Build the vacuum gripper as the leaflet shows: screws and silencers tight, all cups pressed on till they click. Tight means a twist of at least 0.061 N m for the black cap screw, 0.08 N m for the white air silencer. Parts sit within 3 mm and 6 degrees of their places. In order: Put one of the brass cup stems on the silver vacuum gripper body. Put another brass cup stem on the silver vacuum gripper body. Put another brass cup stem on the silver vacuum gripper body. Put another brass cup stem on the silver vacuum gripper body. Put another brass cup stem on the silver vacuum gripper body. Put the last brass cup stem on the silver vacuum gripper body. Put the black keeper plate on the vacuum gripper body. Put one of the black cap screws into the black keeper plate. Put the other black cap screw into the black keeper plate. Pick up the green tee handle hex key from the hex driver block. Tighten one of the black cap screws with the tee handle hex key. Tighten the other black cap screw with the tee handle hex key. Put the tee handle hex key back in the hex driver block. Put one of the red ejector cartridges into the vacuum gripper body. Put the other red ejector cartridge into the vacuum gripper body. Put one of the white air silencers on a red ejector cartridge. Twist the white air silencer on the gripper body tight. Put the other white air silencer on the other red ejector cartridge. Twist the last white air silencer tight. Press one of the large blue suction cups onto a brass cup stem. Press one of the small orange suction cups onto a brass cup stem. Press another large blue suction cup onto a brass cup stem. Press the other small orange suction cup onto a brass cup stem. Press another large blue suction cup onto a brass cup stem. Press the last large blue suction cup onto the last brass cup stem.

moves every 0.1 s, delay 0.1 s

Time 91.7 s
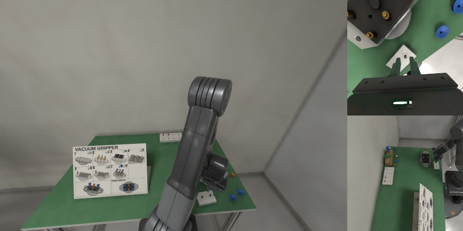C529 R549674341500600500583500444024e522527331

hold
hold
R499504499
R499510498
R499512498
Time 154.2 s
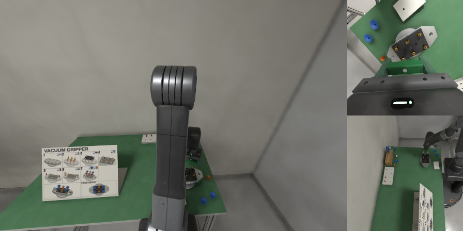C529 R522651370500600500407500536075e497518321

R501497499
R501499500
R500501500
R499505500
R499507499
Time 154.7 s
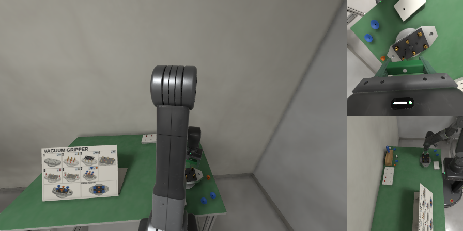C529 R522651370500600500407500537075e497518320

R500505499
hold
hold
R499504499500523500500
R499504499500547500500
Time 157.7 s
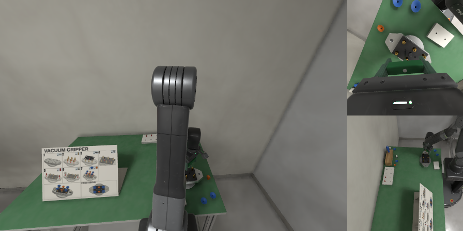C529 R522652370500600500422500438075e497518322

R500504500500553500500
R499504499500533500500
R499504499500512500500
hold
hold
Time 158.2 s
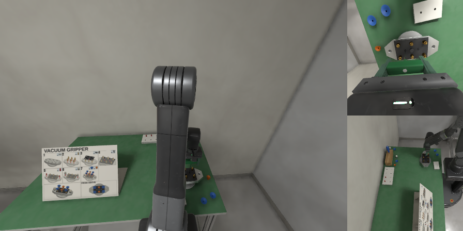C529 R522652370500600500400500494075e497518322

R500501499
R500498499500496501500
R499498500500477500500
R499498500500457500500
R499499499500447500500
R499499499500445501500
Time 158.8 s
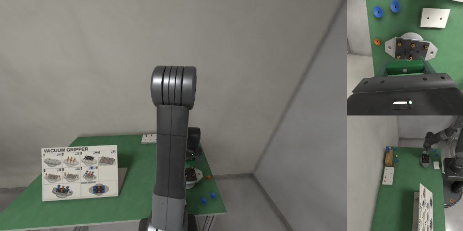C529 R522652370500600500408500461075e497518321

R499500499500445500500
R499500499500445500500
R499499499500444500500
R500499499500445501500
R500500499500445501500
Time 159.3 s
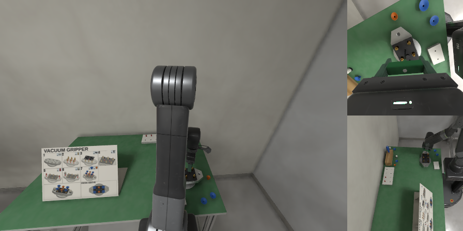C529 R521652370500600500487500401075e497518321

R499500499500445500500
R499499500500444499500
R499499500500444500500
R500500499500445501500
R500500499501445500500
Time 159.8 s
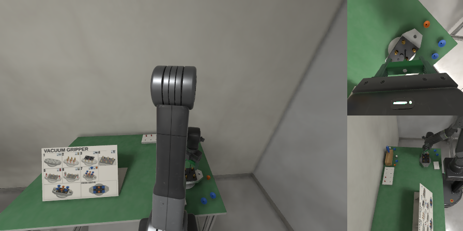C529 R522652370500600500579500439075e497518321

R499500499501445500500
R499499500500444500500
R500499500500444500500
R500499500500445500500
R500499499501445500500
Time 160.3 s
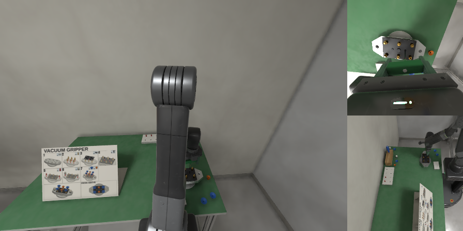C529 R522652370500600500593500538075e497518321

R499500500501445500500
R499500500500445500500
R499500500500444500500
R499499500500444501500
R500499499500445501500
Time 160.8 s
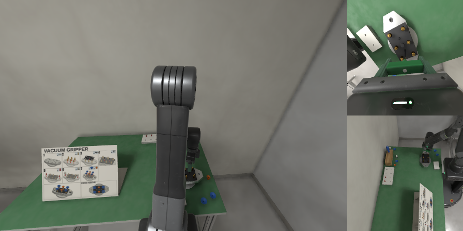C529 R522652370501600500514500599075e497518321

R499500500501445501500
R499500500501445501500
R499499500500444500500
R499500500500448500500
R499502499500468500500
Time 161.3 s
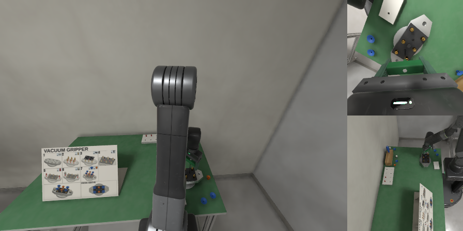C529 R522652370500600500416500554075e497518321

R499504499501493501500
R499504499501521501500
R499503499500544501500
R499504500500554501500
R499504500500556501500
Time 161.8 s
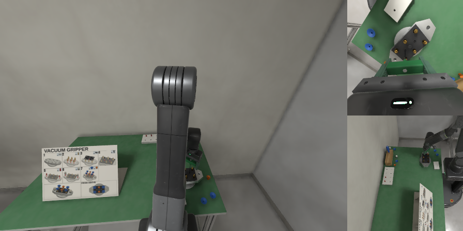C529 R522652370500600500424500565075e497518322

R499504500500557500500
R499503500500557500500
R499504499500557500500
R499504499501557501500
R499504500501557501500
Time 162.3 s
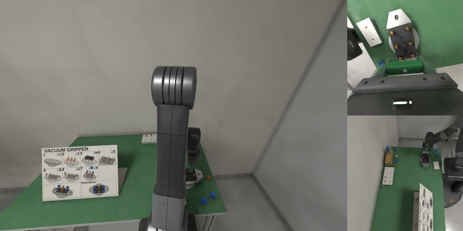C529 R522652370500600500518500598075e497518322

R499504500500556501500
R499504500500556500500
R499504500500557500500
R499504500500557500500
R499504500500557501500
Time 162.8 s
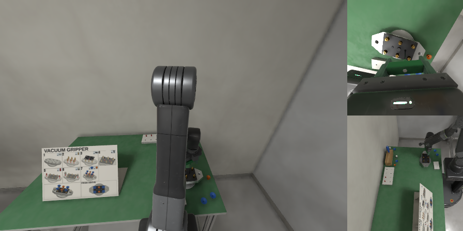C529 R522652370500600500594500534075e497518322

R499504500501557501500
R499504500501557500500
R499504500500556500500
R500504500500556501500
R500504500500557501500
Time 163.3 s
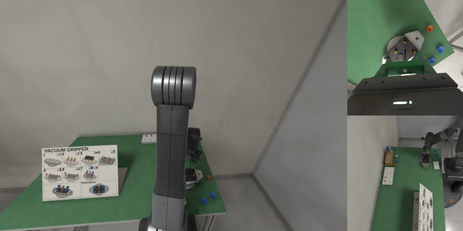C529 R522652370501600500577499436075e497518322

R500504500500557500500
R499504500500557500500
R500504499501557500500
R500504499501556500500
R500503500500556501500
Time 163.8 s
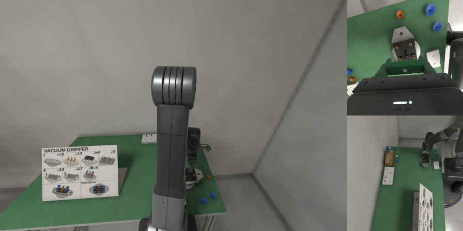C529 R522652370500600500483500401075e497518322

R500504500500557501500
R499504500500557500500
R499504499500557500500
R499503499500553500500
R500503499500534501500
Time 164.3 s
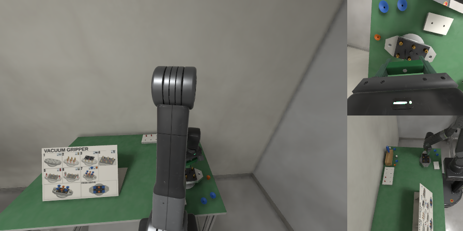C529 R522652370500600500406500465075e497519322

hold
R499503499500503500500
hold
hold
R499501499
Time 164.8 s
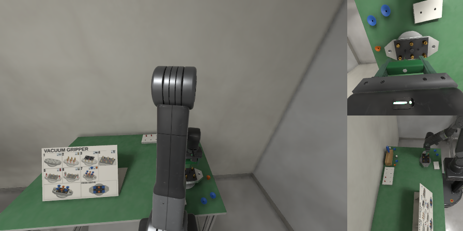C529 R522652370500600500400500494075e497518322

R499498499500497501500
R499498500500477501500
R499498500500456501500
R499499499500447500500
R499499499501445500500
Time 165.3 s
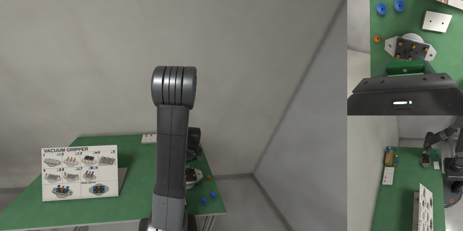C529 R522652370500600500413500452075e497518321

R499499499500445500500
R500499499500445500500
R500500500500445500500
R499500499500445500500
R499500500500444500500
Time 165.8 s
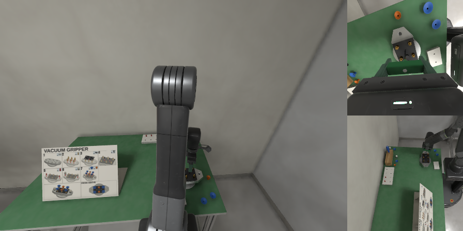C529 R522652370500600500497500400075e497518321

R500499499500444500500
R500499499500445500500
R499499499500445500500
R499500500500445500500
R500500500500445500500
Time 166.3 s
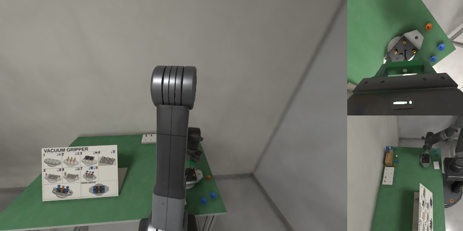C529 R522652370500600500585500447075e497518321

R500500499500444500500
R500499499500444500500
R500499500501445500500
R500500500500445500500
R499500500500445500500
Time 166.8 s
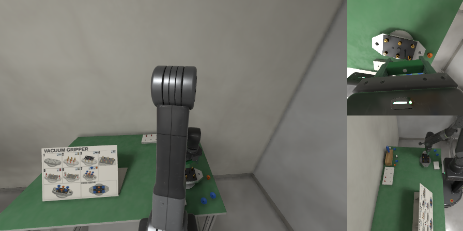C529 R522652370500600500588500547075e497518321

R499500500501445500500
R500499499501444500500
R499499500501444500500
R499499500500445500500
R499500500500445500500
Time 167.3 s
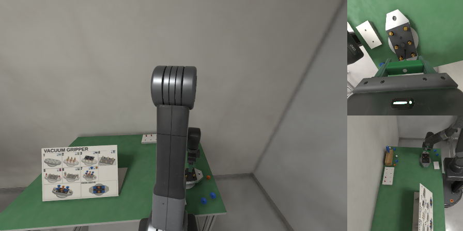C529 R522652370501600500504500600075e497518321

R500500500500445501500
R500499500500444501500
R499499500500444500500
R499500499501449500500
R499502499501468501500
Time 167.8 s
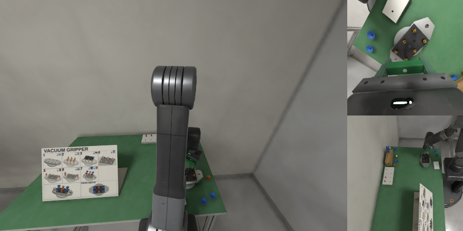C529 R522652370501600500416501554075e497518321

R499504499500492501500
R499504500500521500500
R499503500500544500500
R499503499500555501500
R499503499501557501500
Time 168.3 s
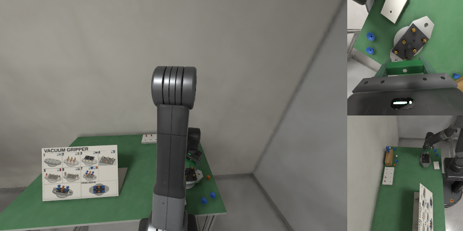C529 R522652370500600500431500573075e497518322

R499504499501556501500
R499504500500556501500
R499504500500557501500
R499503500500557500500
R499503500500557500500
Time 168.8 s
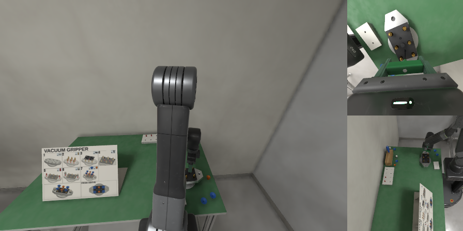C529 R522652370500600500528500596075e498518322

R499504500500557501500
R499504500500556501500
R499503500500556500500
R499503500500557500500
R499504500501557500500
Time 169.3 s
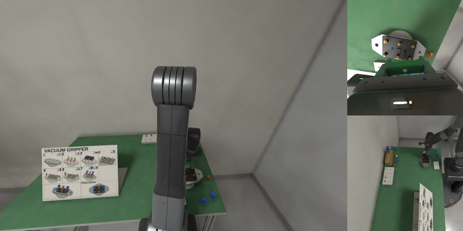C529 R522652370500600500597500524075e497518322

R499503500501557501500
R499503500501556501500
R499503500500556501500
R499503500500557501500
R500503500500557501500
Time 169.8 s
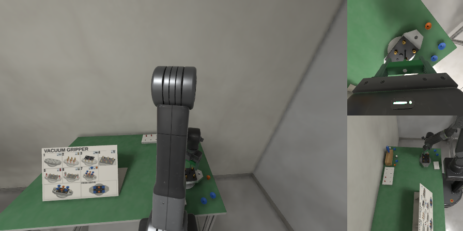C529 R522652370500600500570500428075e497518322

R500503500500557500500
R499503500500557500500
R499504500501556500500
R500503500501556500500
R500503500500557501500
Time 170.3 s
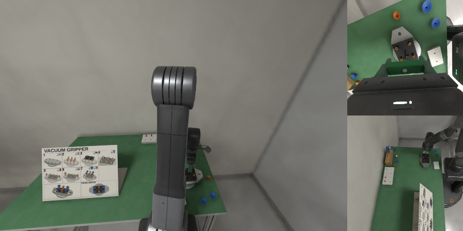C529 R522652370500600500473500404075e497518322

R500503500500557501500
R499503500500557500500
R499503499500557500500
R499503499501553500500
R500503499501533500500
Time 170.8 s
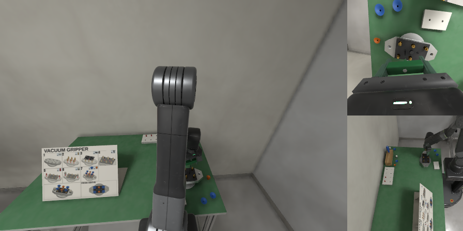C529 R522653370500600500403500474075e498519322

R499503500500512501500
R499503500500503501500
hold
hold
R499501500
R499498500500497500500
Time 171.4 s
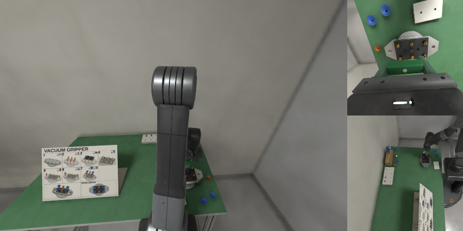C529 R522653370500600500400500493075e497518322

R499498500500478500500
R499498499500457500500
R499499499500447501500
R499499499500445501500
R499500499500444500500
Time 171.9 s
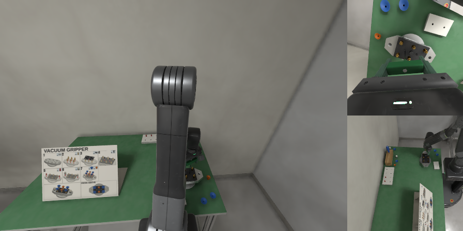C529 R522652370500600500418500443075e497518321

R499500499500444500500
R499500499500445500500
R500499499500445500500
R500499500500445500500
R500499500500445500500
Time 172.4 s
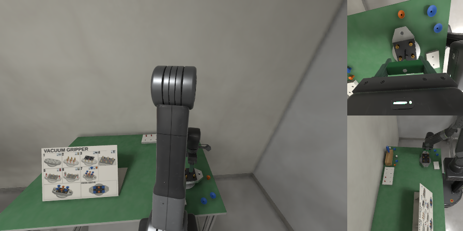C529 R522652370500600500508500400075e497518321

R499500500500444500500
R499500499500444500500
R500500499500445500500
R500499499500445500500
R500499500500445500500
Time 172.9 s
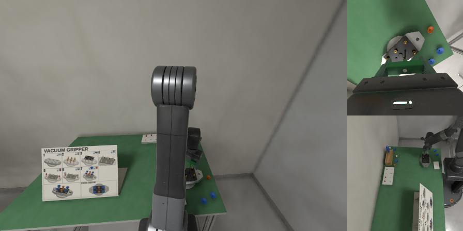C529 R522652370500600500590500457075e497518321

R499500500500444500500
R499500499501444500500
R500500499501445500500
R500499500500445501500
R500499500500445500500
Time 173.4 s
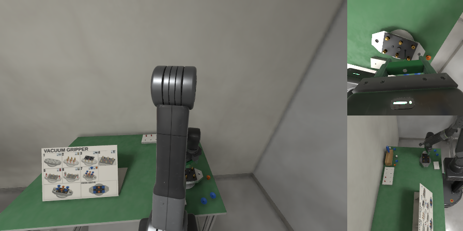C529 R522652370500600500583500556075e497518321

R499499500501445500500
R499499500501444500500
R499500500500444500500
R499500500500445500500
R499500500500445501500
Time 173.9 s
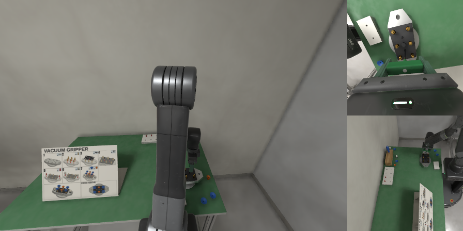C529 R522652370500600500493500600075e497518322

R499499500501445501500
R499499499501445501500
R499500499500448500500
R499502500500467500500
R499504500500492501500
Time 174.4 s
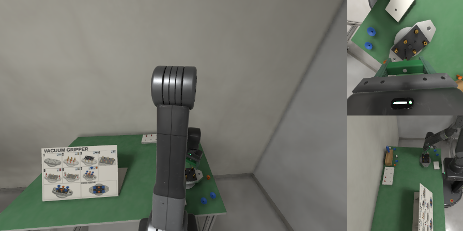C529 R522652370500600500411500546075e497518321

R499504499500522501500
R499504499501545501500
R499504499501554500500
R499504500500556501500
R499504500500557501500
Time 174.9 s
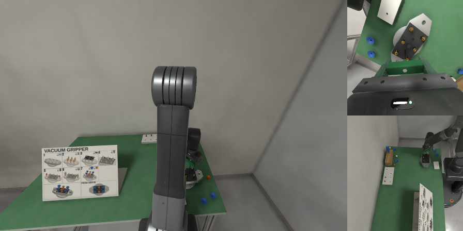C529 R522653370500600500439500579075e497518322

R499504500500557501500
R499504500500556500500
R499504500500557500500
R499504500501557501500
R499504500501557501500
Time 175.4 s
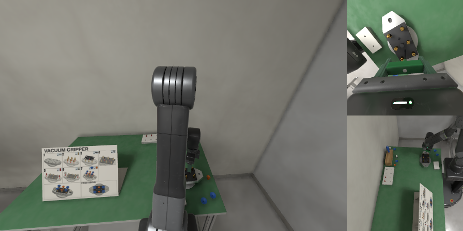C529 R522653370501600499538500592075e497519322

R499504500501557500500
R499504500500556500500
R499504500500556501500
R500504500501557501500
R499504500501557500500
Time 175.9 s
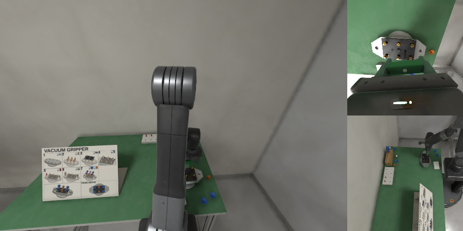C529 R522653370500600500599500514075e497519322

R499504500500557500500
R500504500500557501500
R500504500501556501500
R500504500500556500500
R499504500500557500500
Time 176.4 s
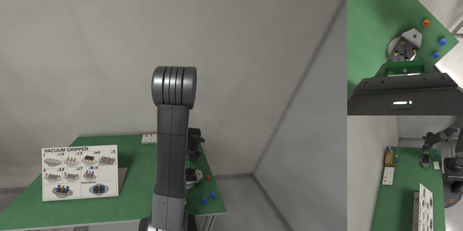C529 R522653370500600500562500422075e498519322

R500504500500557500500
R500504500501557500500
R500504500501557500500
R500504500500557500500
R500504500500556501500
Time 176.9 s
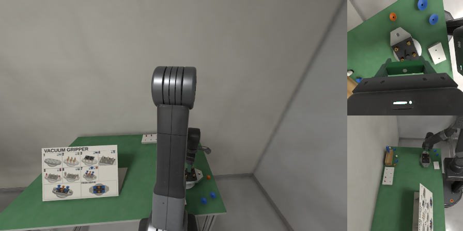C529 R522653370500600500463500407075e497519322

R500504499501556500500
R500504499501557500500
R500504499500553500500
R500504500500534501500
R499504500500513500500
